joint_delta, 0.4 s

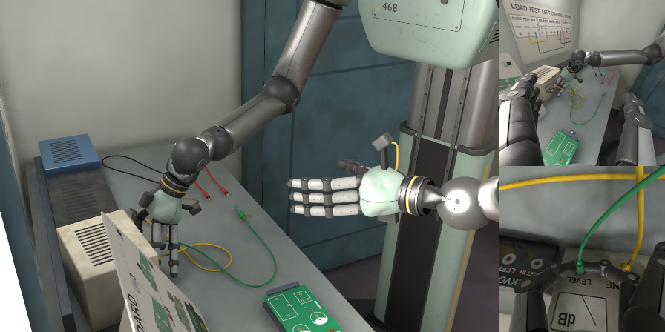R joints 13 15 -19 82 5 -66 -72, 636 -280 41, 48 -20 -86, 11 98 -16, 8, tips 0 -16 130, 23 103 129, 0 9 130, -23 102 130. L joints 7 37 -12 107 -63 19 119, 462 66 283, 15 -97 -17, -99 -15 0, 126, tips 0 76 145, 23 -74 147, 0 -74 147, -23 -74 147. Torso joints 829. Base. Camera 1062 538 691, -60 -66 -45, -74 67 0

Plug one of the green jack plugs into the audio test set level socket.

R503501499496498506498502t500499500i500500500m500501500r500500500 B500500500
